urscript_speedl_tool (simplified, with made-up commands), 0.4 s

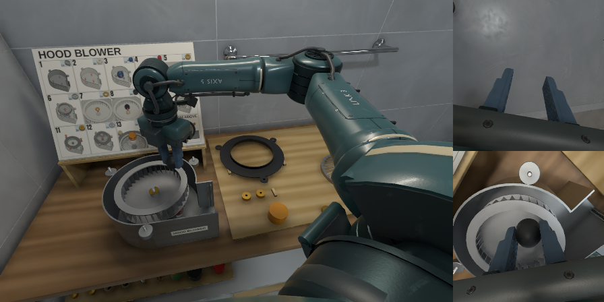R -137 350 380, 1 100 -1, 90 -1 -44, 29. L -179 917 -458, 34 90 -27, 2 -29 -96, 41. Base. Head -40 40. Camera 1313, 0 64 77, 100 0 0

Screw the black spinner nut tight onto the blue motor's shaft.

right: speedl(in_tool([-0.091, -0.073, 0.059, 0.02, 0.01, -0.24]), a=5)
right: rq_move(208)
left: speedl(in_tool([0.000, 0.000, 0.000, 0.00, 0.00, 0.00]), a=5)
left: rq_move(160)
set_base([0.000, 0.000, 0.000])
set_head([0.00, 0.00])
